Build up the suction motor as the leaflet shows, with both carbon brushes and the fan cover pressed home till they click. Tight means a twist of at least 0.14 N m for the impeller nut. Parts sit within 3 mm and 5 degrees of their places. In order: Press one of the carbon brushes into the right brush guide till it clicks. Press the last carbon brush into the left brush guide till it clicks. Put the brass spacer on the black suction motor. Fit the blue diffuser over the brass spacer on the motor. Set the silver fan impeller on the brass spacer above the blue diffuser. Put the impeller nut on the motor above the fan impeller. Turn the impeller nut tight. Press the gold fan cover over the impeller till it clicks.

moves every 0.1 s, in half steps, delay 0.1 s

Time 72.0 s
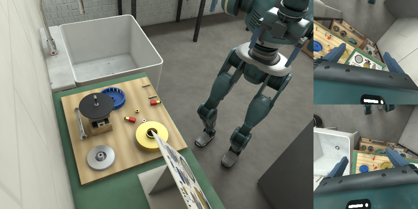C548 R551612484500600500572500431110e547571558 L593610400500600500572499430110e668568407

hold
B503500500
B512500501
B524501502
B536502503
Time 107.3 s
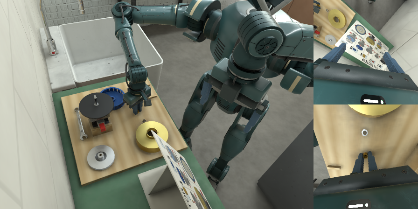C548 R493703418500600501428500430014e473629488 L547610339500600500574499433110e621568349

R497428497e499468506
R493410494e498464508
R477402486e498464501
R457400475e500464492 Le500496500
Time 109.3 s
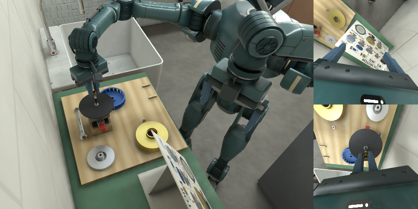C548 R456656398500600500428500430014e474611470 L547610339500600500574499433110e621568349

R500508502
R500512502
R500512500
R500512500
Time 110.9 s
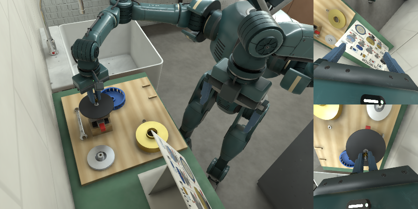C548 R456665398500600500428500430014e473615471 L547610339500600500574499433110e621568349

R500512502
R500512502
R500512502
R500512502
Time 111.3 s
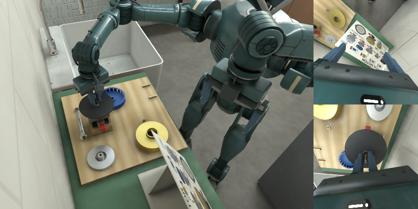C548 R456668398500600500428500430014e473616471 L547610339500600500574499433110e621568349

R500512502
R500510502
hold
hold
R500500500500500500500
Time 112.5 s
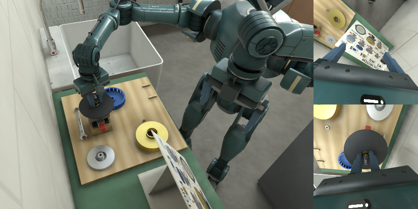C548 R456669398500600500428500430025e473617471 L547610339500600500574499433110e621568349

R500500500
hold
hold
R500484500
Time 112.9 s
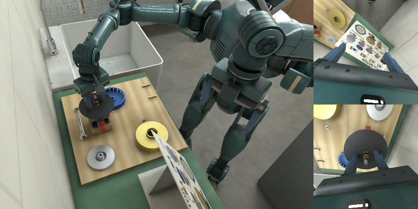C548 R456669398500600500428500430047e473617471 L547610339500600500574499433110e621568349

R500462502500500498500
R500444500
R500438500
R501448506
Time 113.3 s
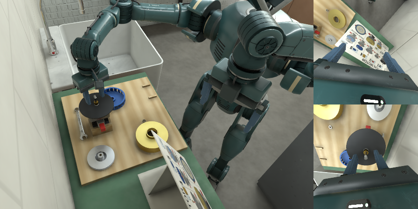C548 R456662398501600500428500430047e473615471 L547610339500600500574499433110e621568349

R503464515
R507484539
R512500562
R517526584e499510590
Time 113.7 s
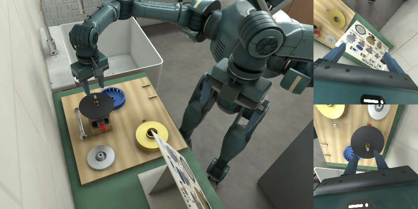C548 R456654402500600500428500430047e473612474 L547610339500600500574500433110e621568349

R518552595
R518568597
R517578591
R514588577
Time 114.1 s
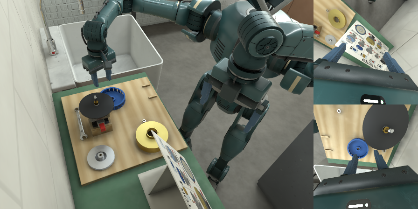C548 R460663421500600500428500430047e474616495 L547610339500600500574500433110e621568349

R512596562
R507592539
R504582519
R502562507
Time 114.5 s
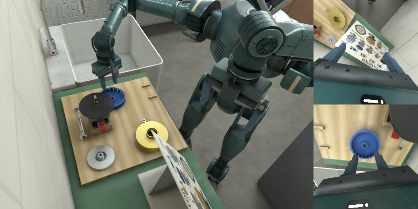C548 R463683434501600500428500430047e478622508 L547610340500600500574500433110e621568349

R501544502
R500524500
hold
hold
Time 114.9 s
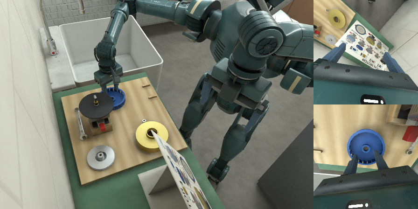C548 R463693435501600500428501430047e478625508 L547610339500600500574499433110e621568349

hold
hold
R500516498501500502500
R501530496e496500491
R503538497
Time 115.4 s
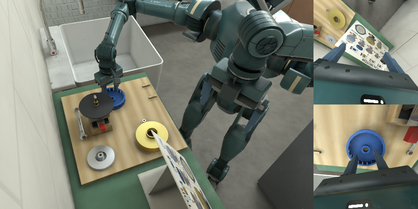C548 R463695435500600500428500430047e478625507 L547610339500600500574499433110e621568349

R501534496
R502530499
R500524500
R500514500
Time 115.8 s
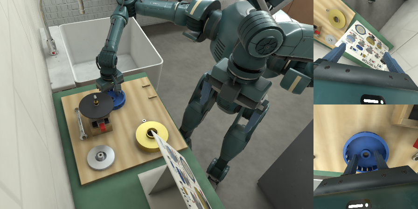C548 R464702434500600500428500430047e477626505 L547610339500600500574499433110e621568349

hold
hold
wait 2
R500500500500500500460
R500500500500500500460
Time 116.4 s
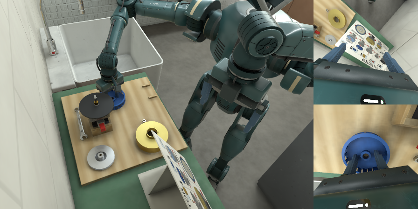C548 R464703434500600500428500430047e477627505 L547610339500600500574499433110e621568349

R500500500500500500460
R500500500500500500467
hold
hold
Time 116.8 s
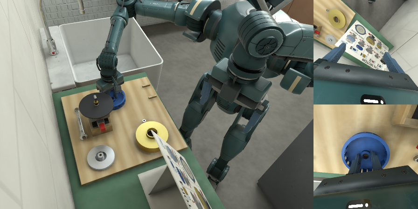C548 R464703434500600500428500430028e477627505 L547610339500600500574499433110e621568349

R500496500
R500478500
R500452500
R500420500
R500398498
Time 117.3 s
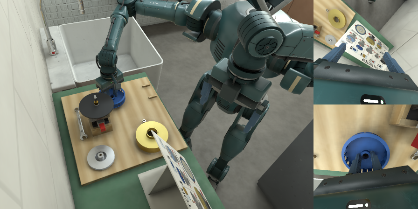C548 R464698434500600500428500430028e477626506 L547610339500600500574499433110e621568349

R501382496
R499380494e500470498
R496382481e493468478
R492388463e487466458
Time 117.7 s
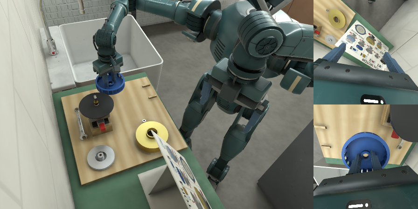C548 R463675433499600500428500430028e478620507 L547610339500600500574499433110e621568349

R488404438
R483426416
R481454401500500500500
R480476396
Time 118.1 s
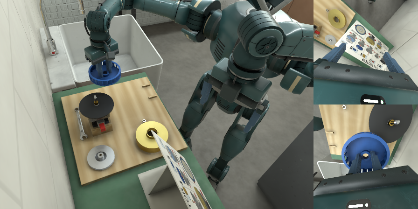C548 R461655422500600501428500430028e474614494 L547610339500600499574499433110e621568349

R481494407
R483504424
R486512445
R491520467e503500470
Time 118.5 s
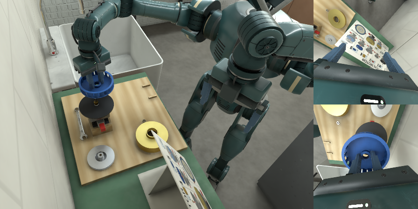C548 R457651402500600501428501430028e473611474 L547610339500600499574499433110e621568349

R495536485e500506490
R499548496
R500550500
R500538500
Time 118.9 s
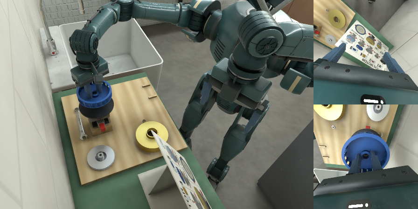C548 R456658398500600501428500430028e474613470 L547610339500600500574499433110e621568349

R500520500
hold
R500500500
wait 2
R498504501
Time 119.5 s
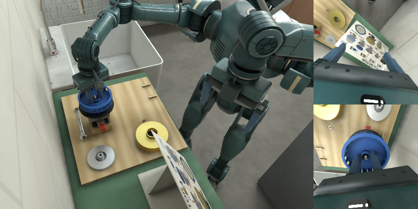C548 R456664398500600500428500430028e473615471 L547610339500600500574499433110e621568349

R498508501
R498512501
R500512500
R500510500
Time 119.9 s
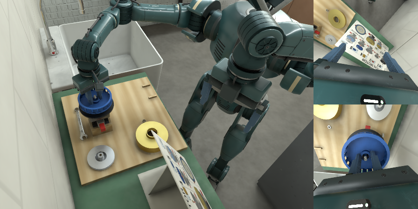C548 R455665398500600500428500430028e473616471 L547610339500600500574499433110e621568349

R500510500
R500512500
R500512500
R500512500
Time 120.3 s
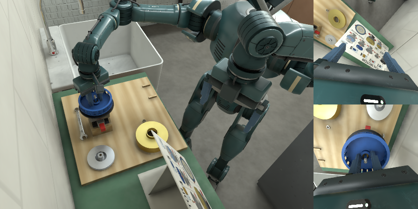C548 R456668398500600500428500430028e473617471 L547610339500600500574499433110e621568349

R500510500
hold
hold
R500502500500500500512
hold
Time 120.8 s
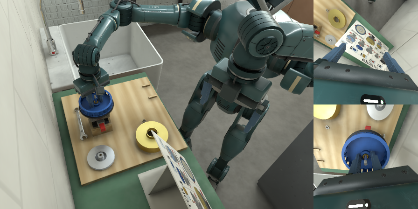C548 R456669398500600500428500430028e473618471 L547610339500600500574499433110e621568349

hold
hold
R500496500
R500478500
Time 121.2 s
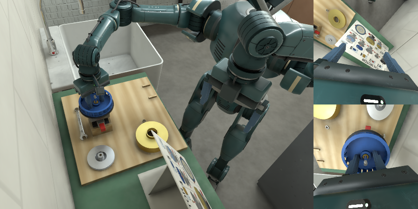C548 R456669398500600500428500430040e473618471 L547610339500600500574499433110e621568349

R500456500
R500438500
R502438499500500498500
R504452493e505474489
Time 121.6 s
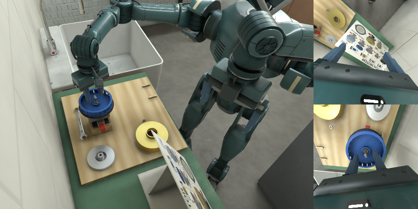C548 R455660398500600500428500431040e473615471 L547610339500600500574499433110e621568349

R504468482
R510482457
R519494428
R526512410
